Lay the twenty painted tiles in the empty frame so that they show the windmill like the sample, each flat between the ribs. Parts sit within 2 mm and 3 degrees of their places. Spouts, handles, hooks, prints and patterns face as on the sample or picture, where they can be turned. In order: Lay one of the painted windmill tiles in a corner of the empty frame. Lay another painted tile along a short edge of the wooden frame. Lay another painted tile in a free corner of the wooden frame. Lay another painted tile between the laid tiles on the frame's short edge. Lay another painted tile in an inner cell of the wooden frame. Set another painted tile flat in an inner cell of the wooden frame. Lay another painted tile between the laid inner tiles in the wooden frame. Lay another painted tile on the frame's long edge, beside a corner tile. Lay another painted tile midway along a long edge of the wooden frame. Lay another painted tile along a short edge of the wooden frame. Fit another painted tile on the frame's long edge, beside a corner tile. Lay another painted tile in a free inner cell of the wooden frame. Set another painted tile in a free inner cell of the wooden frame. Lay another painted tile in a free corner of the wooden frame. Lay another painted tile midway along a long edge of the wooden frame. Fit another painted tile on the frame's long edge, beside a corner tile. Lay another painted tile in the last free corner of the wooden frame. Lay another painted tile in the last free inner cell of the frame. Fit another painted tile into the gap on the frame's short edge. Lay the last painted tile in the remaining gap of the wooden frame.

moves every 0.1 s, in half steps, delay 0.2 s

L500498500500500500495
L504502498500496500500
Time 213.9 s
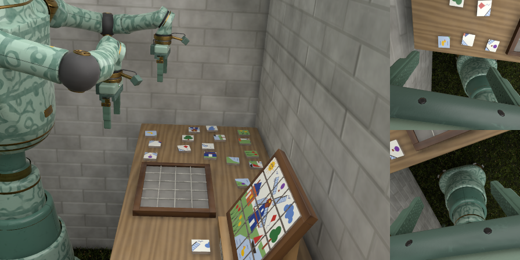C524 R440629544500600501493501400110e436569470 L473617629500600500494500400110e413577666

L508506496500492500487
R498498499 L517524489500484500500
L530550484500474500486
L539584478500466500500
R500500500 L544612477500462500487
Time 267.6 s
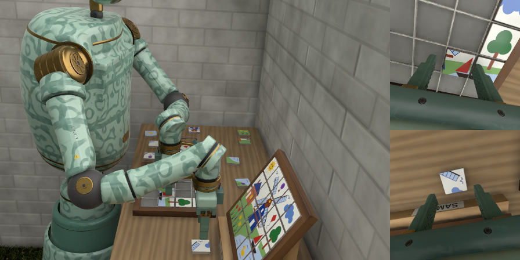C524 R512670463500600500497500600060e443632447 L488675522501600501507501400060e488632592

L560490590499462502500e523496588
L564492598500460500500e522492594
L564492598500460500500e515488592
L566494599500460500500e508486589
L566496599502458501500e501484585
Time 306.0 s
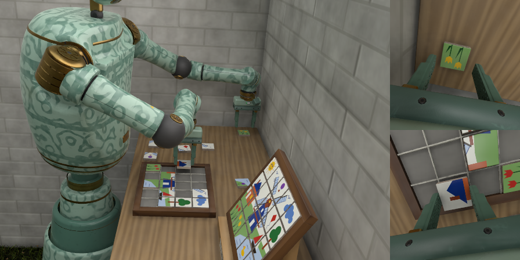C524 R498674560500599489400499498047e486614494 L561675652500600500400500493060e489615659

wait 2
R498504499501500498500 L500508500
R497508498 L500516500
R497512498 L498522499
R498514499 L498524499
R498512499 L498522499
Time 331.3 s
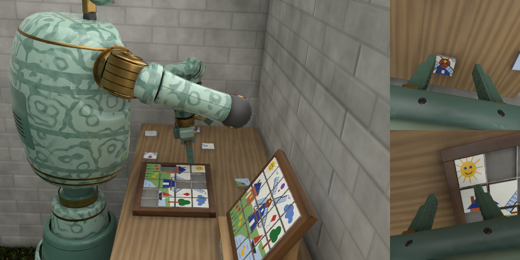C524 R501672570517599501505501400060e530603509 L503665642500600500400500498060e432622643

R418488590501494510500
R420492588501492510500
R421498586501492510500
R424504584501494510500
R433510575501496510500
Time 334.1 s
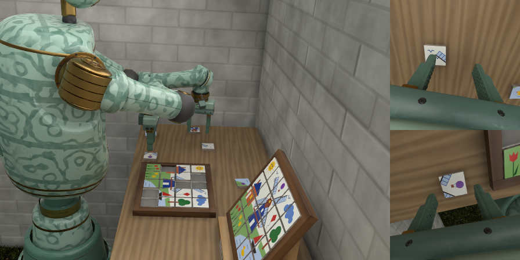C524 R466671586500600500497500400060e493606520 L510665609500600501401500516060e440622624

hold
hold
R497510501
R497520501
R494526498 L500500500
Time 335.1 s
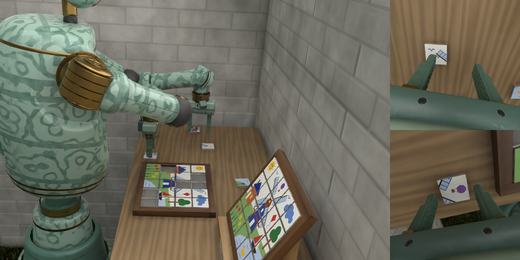C524 R465679587500600500498500400060e491610520 L510665611500600500401500515060e440622624

R498510499 L504500501500498500500
R500506500 L504500501500496500500
L506502502
R500500500500500500484 L506502502500498500500
L506504502500498500500
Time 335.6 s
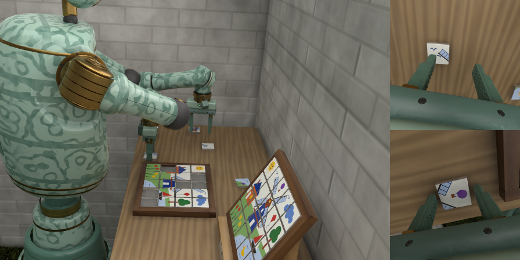C524 R465682587500600500498500400060e489612520 L512666611500600500401500512060e442621623

R498498499 L506504502501496498500
R498486499 L506504502
R501470498501500498495 L504506501500498500500
R504460493501496498500 L506506502500496500500
R509460487500490500500 L506506502
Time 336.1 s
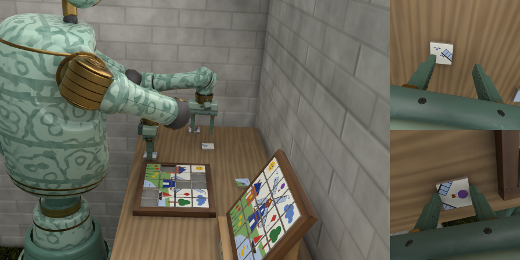C524 R465679587500600500498500400047e490611520 L514667611500600500401500510060e443621622

R523464472499476502500 L506506502500496500500
R534470456499462502500 L506506502
R550478440500450500500 L506508502500496500500
R558486428499440502500 L507508500
R564492422497434501500 L507508500500496500500
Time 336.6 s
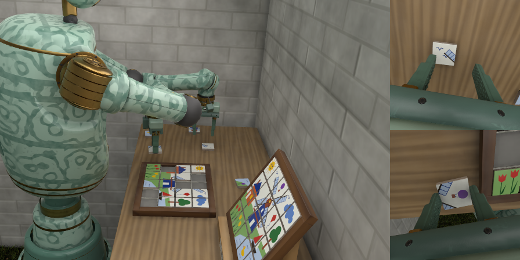C524 R473671579500600501524501403047e500606511 L516669612500600500400500507060e444621620

R565496421498432499500 L508508503
R565498421500432500500 L508508503501496498500
R563500420499432502500 L508508503501496498500
R565502421497432501500e518508411 L508508503500496500500
R565504421498432499500 L508508503500496500500
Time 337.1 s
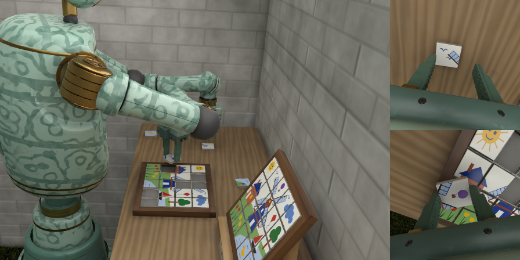C524 R490670558500600501575501434047e510606488 L518672613500600500400500503060e446620618

R564506422500432500500 L508508503500496500500
R562508426500434500500 L508508503500496500500
R553512435498442499500 L506506502500496500500
R543514447498454499500 L506506502
R528512466500468500500 L503504502501498498500
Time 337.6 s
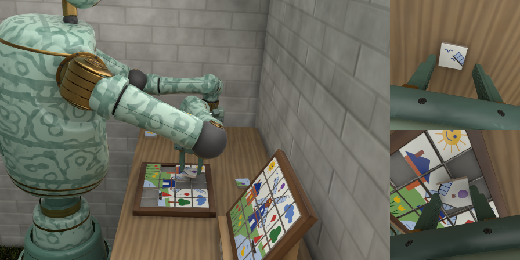C524 R506672538500600500599500487047e512608466 L520674613500600500400500500060e448619617

R515506481500482500500
R507502493 L500500500
hold
hold
hold
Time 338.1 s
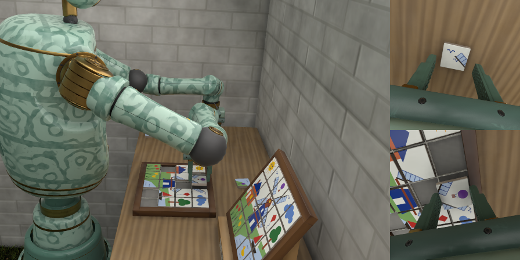C524 R511674533500600500600500502047e511608461 L521675614500600501400500499060e448619616

hold
hold
R497498501
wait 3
R500504500 L500510500
R502510501501500498500 L499520502
R501514503 L499526502499498502500
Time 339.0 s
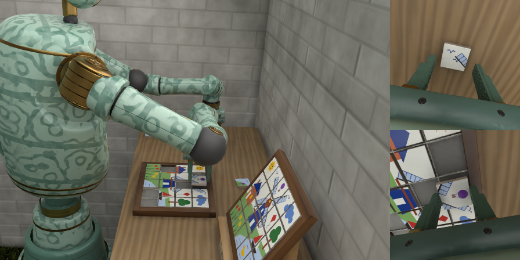C524 R511674534500600500600500502047e511608461 L521675614500600501400500499060e448619616

R499514502 L499524502
R500512500 L500520500498500499500
R501510498 L498516499
R500508500 L498510499
R500506500 L498506499
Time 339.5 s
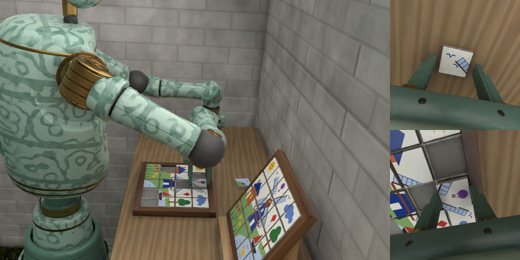C524 R511678534501600500600499502047e510610462 L521681614500600499400500498060e449620614

L500502500
R500500500502500501513 L500500500500500500484
hold
R498500499
hold
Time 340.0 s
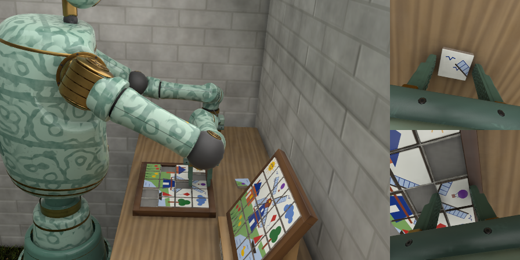C524 R511679534500600501600500502060e510611461 L521683614500600499400500498047e449620614

L500496500
R500494500 L498484499500500500495
R500488500500498500500 L498470499
R504480498500494500500 L497462493500496500500
R509478494500490500500 L497458486500488500500
R524478489498476499500 L494464465500476500500
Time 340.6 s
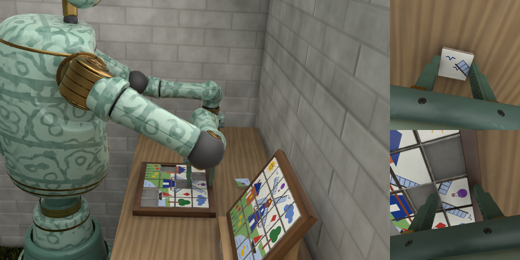C524 R511678534500600501600500503060e510610461 L521680614500600499400500498047e448620615

R537480484498462499500 L491470446500464500500
R552482484500448500500 L488480425499450502500
R559486487500438500500 L487484412499440502500
R562490491500432500500 L487490405499436502500
R560492499501430498500 L486494402499434502500
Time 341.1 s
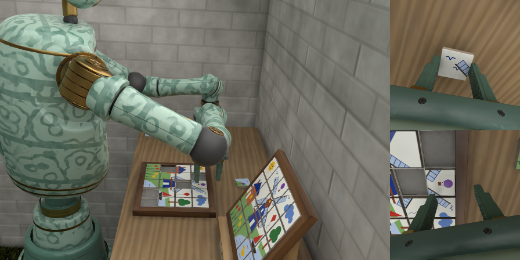C524 R519673531500600500596500529060e511607459 L519671603501600500404501472047e447622614

R557496509501428498500 L486498402499434502500
R554498517500428500500 L483498402499434502500
R553500526498428499500 L485500403499432502500
R550502533499428497500 L485504403499432502500
R546506543501430498500 L487506405500434500500
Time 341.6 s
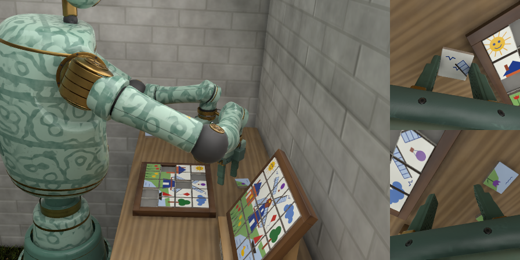C524 R536672532499600500554500584060e512607465 L515670575500600500440500420047e449627601

R543508548501434498500 L487508407500438500500
R534510549501442498500 L487510419500444500500
R526512544499452497500 L488512435497454501500
R518510531501466496500 L494510455498470499500
R508506520502482497500 L495506475500484500500
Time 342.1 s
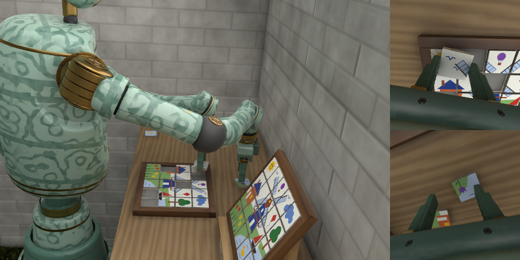C524 R546674542499600500504500600060e511608479 L512672554500600501487500401047e451628589

R503502509501492498500 L498502489500492500500
hold
hold
hold
hold
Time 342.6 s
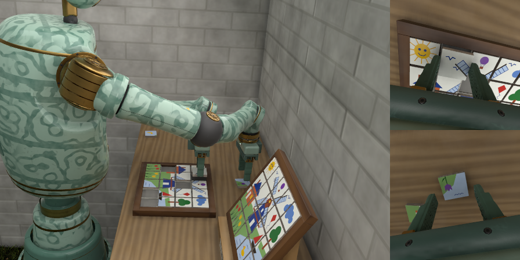C524 R548675547500600500487500599060e510608486 L512674547500600500503500400047e451629584

Le509488518
L498500499e522470539
Le530454549
L497498501e530448544
L497498501e531444540
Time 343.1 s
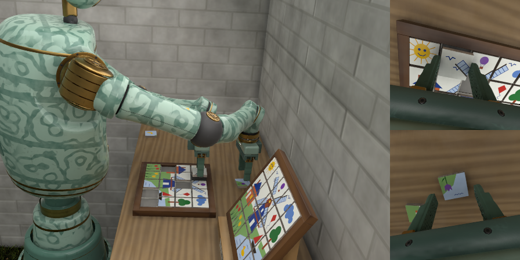C524 R548675547500600500487500599060e510608486 L512674547500600500503500400047e453626588

L497500501499500502500e531440533
Le529436524
L499498502e528434519
L497498501e527434511
Le524434504
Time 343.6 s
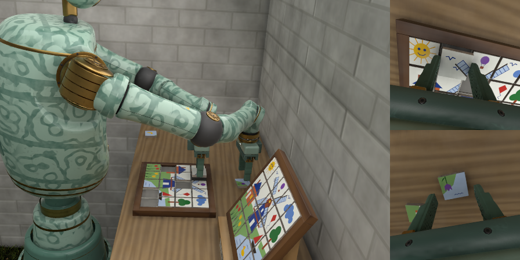C524 R548675547500600500487500599060e510608486 L512674547500600500503500400047e461611597

L499498502e517454499
Le507480500
hold
hold
R498500499
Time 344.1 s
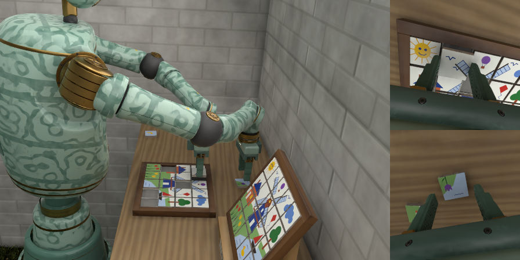C524 R548675547500600500487500599060e510608486 L511674547500600500503500400047e465598599

R498508499 L498502499502500501500
R499518497500502500500 L499508497503500499500
R499524497 L499512497503500499500
R499524497 L498514499
R497522501 L498512499
R497518501 L500508500
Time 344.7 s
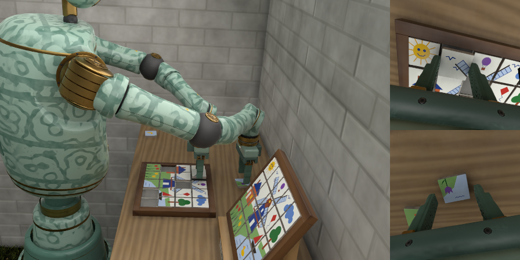C524 R548679546500600500488500599060e509610487 L512676547500600501503501400047e465600597

R500510500
R500504500 L500500500
hold
R500500500500500500484 L498500499500500500513
hold
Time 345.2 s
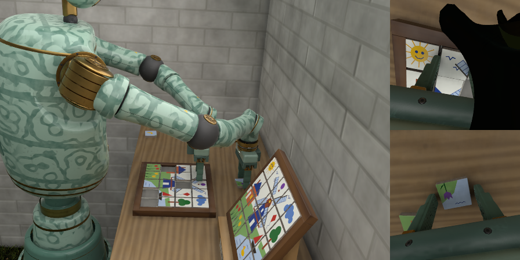C524 R548683546500600500488500599060e508611488 L512678547500600501503501400047e465601597

hold
hold
R498496499500500500495 L500498500
R498484499 L500494500
R498472499 L499490502
R493462496 L499486509500504500500
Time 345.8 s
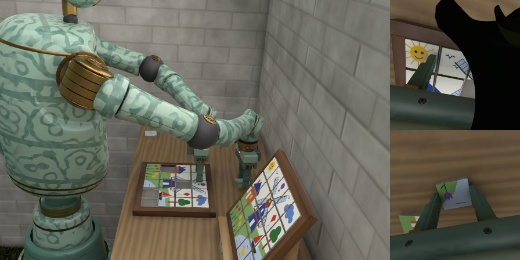C524 R548683546500600500488500599047e508611488 L511678547500600501503501400060e465601597

R484460492 L498484518500508500500
R468464483 L498482539500518500500
R450472474499502502500 L497484565500528500500
R434482466 L495486590500538500500
R421488459499502502500 L494486606500544500500
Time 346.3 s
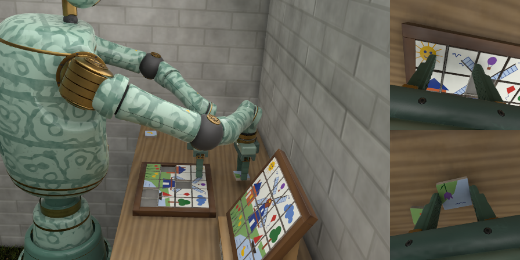C524 R545674545501600500488500599047e510609481 L511674551500600501496501400060e465599601

R415492455499504502500 L494488614500548500500
R413494454 L494492616499550502500
R411496453499504502500 L494496616499552502500
R410498454 L494496616500552500500
R413498454499504502500 L494498616502550501500
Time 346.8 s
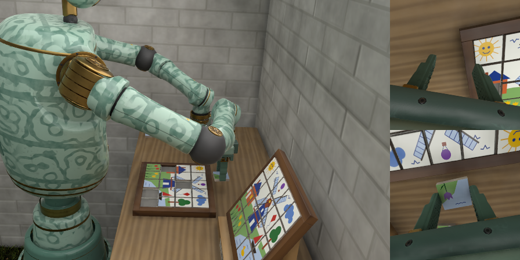C524 R524670533501600500491500600047e510609460 L510671581500600500453500411060e454598625

R413500454 L494498616502550501500
R413502454 L494500616500550500500
R413504454499502502500 L496500618501552498500
R413504454499504502500 L496502618501552498500
R413506454499504502500 L494506616500550500500
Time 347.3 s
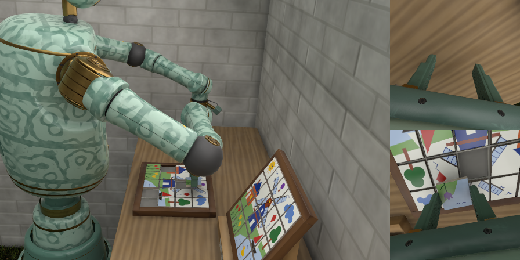C524 R502670521501600500493500600047e507610448 L509671612500600500419500441060e442598638

R415508455499504502500 L494508614500550500500
R418510457 L496510610501548498500
R429512462499502502500 L498510597501544498500
R441512470499502502500 L497510580501536498500
R461508479 L498508554503524499500
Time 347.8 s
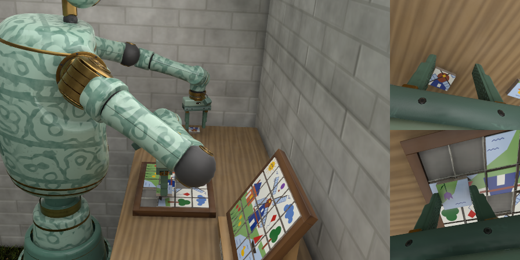C524 R480672510501600500496500600047e502613440 L507673642500600500402500482060e437600641

R477504487 L499506531503514499500
R492502494
hold
L501498498500500500500
hold
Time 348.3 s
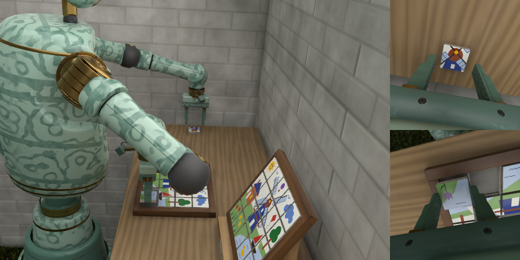C524 R473674506500600500497500600047e501614439 L507675652500600500400500498060e438601640

hold
L498500499
hold
R499502502 L499506502
R501508503503502499500 L499514504
R502514504 L498522503
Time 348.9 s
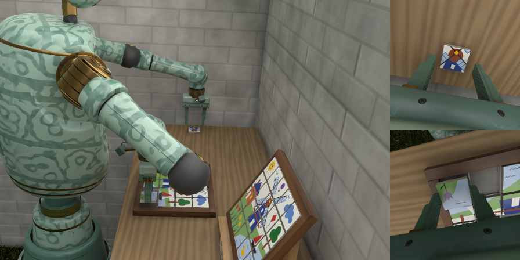C524 R473674506500600500497500600047e501614439 L507675652500600500400500498060e438601640

R501516503 L498524503
R499514502 L499524502500498500500
R498510499 L500520500
R497508498 L500514500
R498508499 L499508502
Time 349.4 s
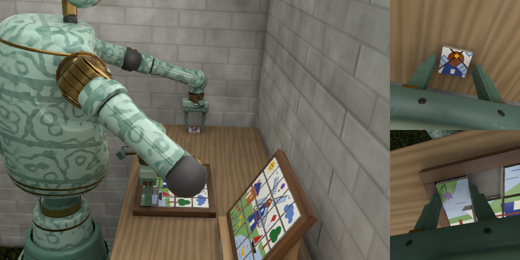C524 R473678507500600501498499600047e499616439 L507681653500600500400500497060e440604637

R500506500
R500502500
R500502500500500500513 L500500500500500500484
hold
hold
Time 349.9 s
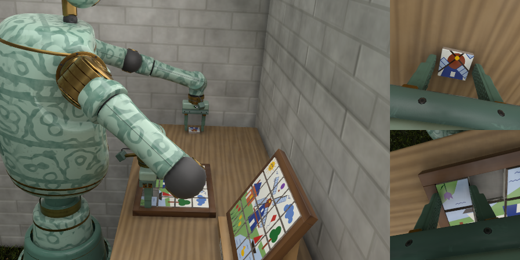C524 R473679507500600501498499600049e499617439 L507682653500600500400500497052e440605637

hold
R499498497 L499492497e497490508
R499492497 L498478499500500500495
R502484501502502501500 L501464496
R506480506502506501500 L498458489500496500500
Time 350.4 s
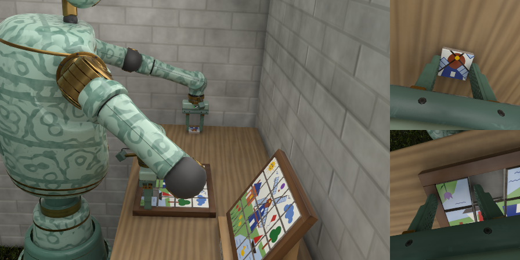C524 R473679507500600500498500600060e499617439 L507681653500600500400500497047e440603638

R519480515500512500500 L497462469500488500500
R537482524500522500500 L493470445500478500500
R554484534500532500500 L494478419500470500500
R569486541500540500500 L493484399499464502500
R579488543500546500500 L492488386497458501500
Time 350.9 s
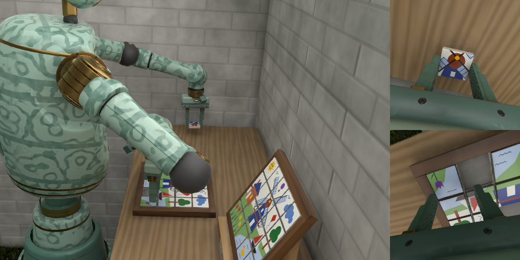C524 R480674511500600501513499599060e503613441 L506672642500600501401501483047e436599643

R583492541500548500500 L491492381497456501500e514488493
R585494538501550498500 L489494380499454502500
R588494534501550498500 L490494378499454502500
R588496530500550500500 L490498378499454502500
R590496527500550500500 L490498378500456500500
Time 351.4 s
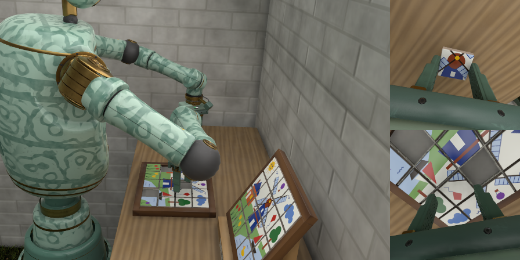C524 R502672522500600501554499584060e507610449 L504670612500600501416500446047e440597640

R590498524501550498500 L490498378500456500500
R592498518499550497500 L492498379499454502500
R592500513499550497500 L491500381497454501500
R594500510501550498500 L491502381498454499500
R593502505501550498500 L491502381500454500500
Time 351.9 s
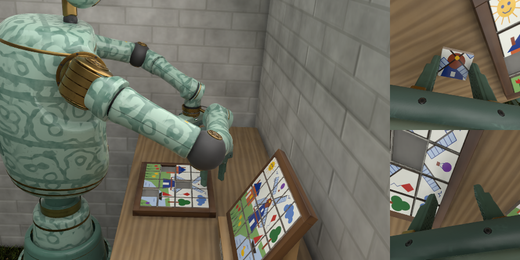C524 R524672527500600500583500555060e510608455 L502670583499600501441500419047e449597631

R594504500501550498500 L491504381500454500500
R594506496501550498500 L491506381500456500500
R594508493498548499500 L490508385500456500500
R585510492498542499500 L492508393498460499500
R573510491499536497500 L492510408498466499500
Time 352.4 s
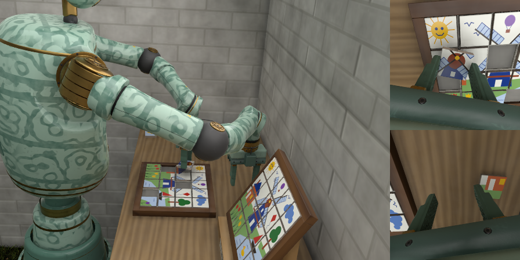C524 R551673527499600500600501508060e512606467 L500672549500600501482501402047e463598607

R554508491499528497500 L494508433498474499500
R533506493499516497500 L496506459500484500500
R517502497499508497500 L497502479500492500500
hold
R500500500501500498500
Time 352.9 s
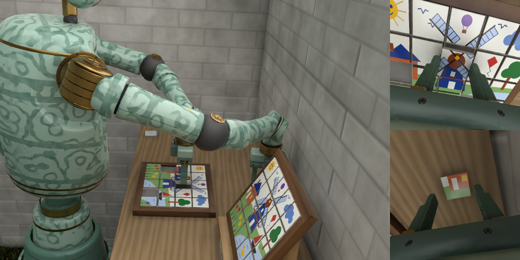C524 R563676526499600500599501487060e513605475 L499674534500600501502501400047e466599595

hold
hold
R498508499 L500504500
R497520501 L502510501
R499526502 L502512501
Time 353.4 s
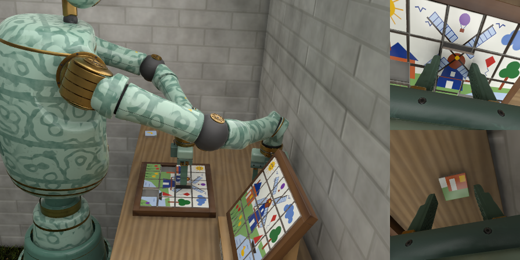C524 R563676525500600500599500486060e512605475 L499674533500600500502500400047e466599594

R499524502 L499512502499498497500
R500520500 L499510502
R498516499 L500508500500500500500
R500510500 L500504500
R500506500 L498502499
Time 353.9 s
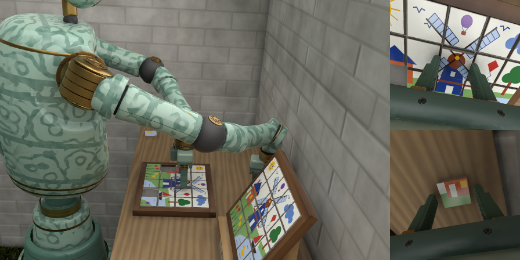C524 R563682526500600500599500486060e511608478 L499678534501600500503500400047e465601594

hold
R498500499500502500484 L498500499500500500513
hold
R498500499500500500500
hold
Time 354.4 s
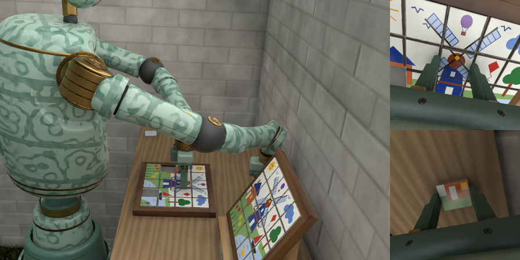C524 R563683526500600500599500485047e511608479 L499678534500600500503500400047e465602594

R500500500500500500495
hold
R500496500 L500498500
R498486499 L500494500
R497470501 L499490502
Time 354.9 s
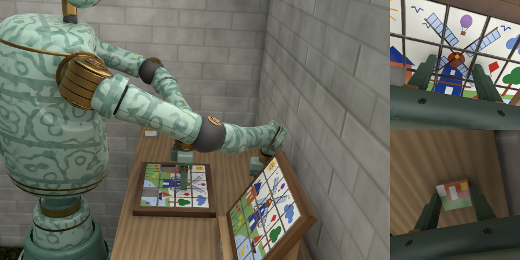C524 R563683526500600500599500485047e511608479 L499678533500600500503500400060e465602593

R494460501500502500500 L496486507500504500500
R489458505500504500500 L493484514500512500500
R476466511500512500500 L489484531500526500500
R461476515499518502500 L482486548500540500500
R448484520499524502500 L474488567500556500500
